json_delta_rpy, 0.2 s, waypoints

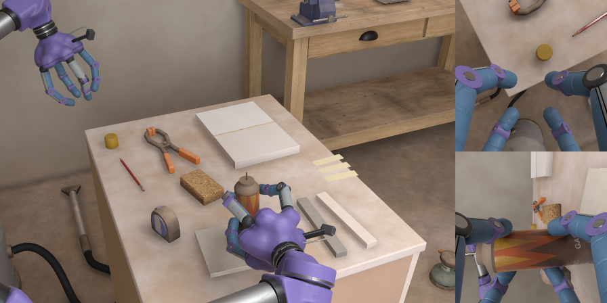R 680 -461 941, 58 80 -15, -63 32 -71, 69, tips 0 -46 178, 44 -2 178, -2 43 178, -45 2 178. L 812 182 979, 16 -31 -94, -27 -93 25, 56, tips 0 38 179, 38 0 179, 0 -38 179, -38 0 179. Camera -51 -923 1637, 69 48 -54, 57 -82 -1

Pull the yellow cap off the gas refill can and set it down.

{"right": {"position": {"x": 0.0, "y": 0.0, "z": -1.1}, "rotation": {"roll": -0.3, "pitch": 0.1, "yaw": -0.1}, "grip": 0.28, "thumb": {"thumb_x": 0.0, "thumb_y": 1.0, "thumb_z": 0.0}, "index": {"index_x": 0.0, "index_y": 1.0, "index_z": 0.0}, "middle": {"middle_x": 0.0, "middle_y": 0.0, "middle_z": 1.0}, "ring": {"ring_x": 0.0, "ring_y": 0.0, "ring_z": 1.0}}, "left": {"position": {"x": 0.2, "y": -0.2, "z": -0.1}, "thumb": {"thumb_x": 0.0, "thumb_y": -0.2, "thumb_z": -0.1}, "index": {"index_x": 0.5, "index_y": 0.0, "index_z": -0.7}, "middle": {"middle_x": -0.1, "middle_y": 0.2, "middle_z": 0.0}, "ring": {"ring_x": -0.4, "ring_y": 0.0, "ring_z": -0.7}}}
